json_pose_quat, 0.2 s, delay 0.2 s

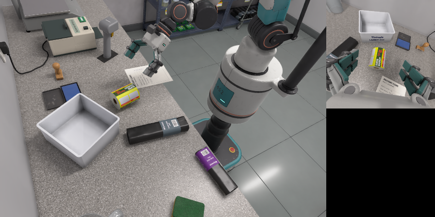R 591 -118 182, 70 12 -71, 16 -99 0, 120. Camera 888 479 732, -40 -51 -77, -86 50 12
{"arm": {"position": [0.591, -0.118, 0.182], "rotation": [0.032, -0.921, -0.073, -0.381], "gripper": 0.120}}

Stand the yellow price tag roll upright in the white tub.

{"arm": {"position": [0.591, -0.118, 0.140]}}
